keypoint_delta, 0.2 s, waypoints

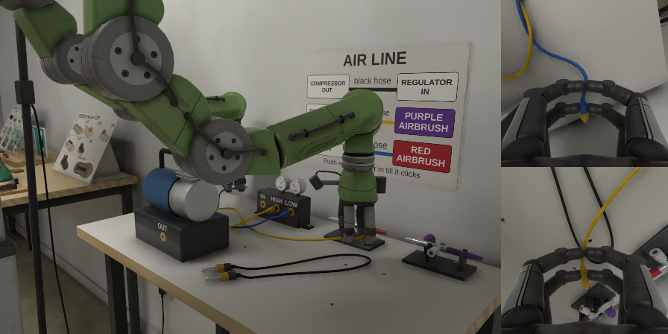R 204 309 773, 1 100 2, 8 -2 100, 0, tips 18 -7 130, 18 7 130, -18 10 129, -18 -12 129. L -54 320 1217, 0 100 0, -23 0 97, 0, tips 19 7 130, 18 -6 129, -18 -12 129, -18 10 129. Base. Camera 362, 0 20 98, 100 0 0

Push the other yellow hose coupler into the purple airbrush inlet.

R526503472506499499496499498t500517487i500474479m500476483r500525482 L500500501499500498500500499t500483487i500524480m500524483r500477482 B500500500
